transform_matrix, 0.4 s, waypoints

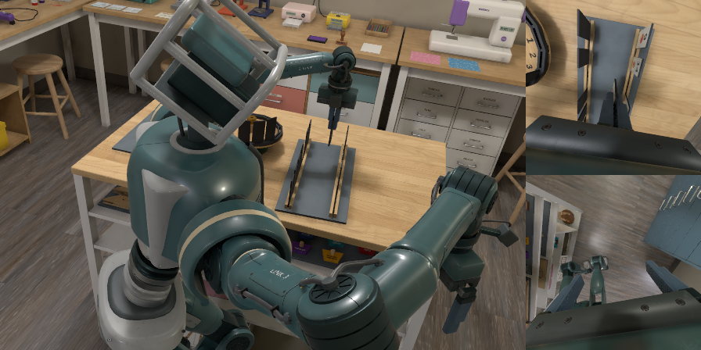R 343 -337 253, 0 0 -100, 0 -100 0, 110. L 521 417 155, 0 0 -100, 83 -56 0, 3. Base. Camera -115 -772 835, 28 78 -55, 95 -29 7
right matrix: 1.000 0.000 0.000 0.343 0.000 -1.000 0.001 -0.337 0.000 -0.001 -1.000 0.253; gripper: 0.110
left matrix: 0.558 0.830 0.005 0.521 0.830 -0.558 0.003 0.417 0.005 0.002 -1.000 0.155; gripper: 0.003
base: 0.000 0.000 0.000

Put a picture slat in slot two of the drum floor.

right matrix: 1.000 0.000 0.000 0.343 0.000 -1.000 0.000 -0.337 0.000 0.000 -1.000 0.254
left matrix: 0.651 0.759 0.008 0.446 0.759 -0.651 -0.004 0.477 0.002 0.009 -1.000 0.182; gripper: 0.000
